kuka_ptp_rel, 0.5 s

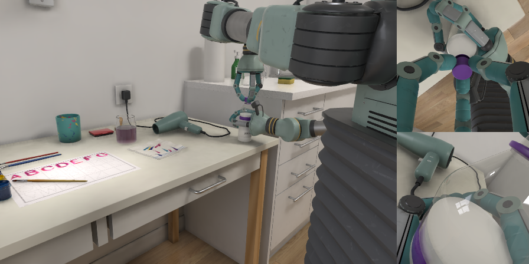R joints 59 -11 -80 41 -111 -15 -93, 684 260 71, 63 78 -1, 78 -63 0, 0, tips 0 -6 141, 5 2 141, -4 3 140. L joints 101 25 -100 59 -115 111 -60, 632 215 161, 0 0 -100, 54 -84 0, 17, tips 0 16 145, 15 -8 146, -15 -8 146. Torso joints 242. Camera -363 404 309, 96 -1 -27, -1 -100 1

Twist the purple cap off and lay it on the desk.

R: PTP_REL {A1 -0.02, A2 0.05, A3 0.24, A4 0.21, A5 0.05, A6 0.24, A7 -0.37}
R: GRIP(46.4)
L: PTP_REL {A1 -2.45, A2 0.26, A3 6.13, A4 0.18, A5 -7.06, A6 4.42, A7 53.08}
L: GRIP(2.5)
SET_torso({t1 -0.9})
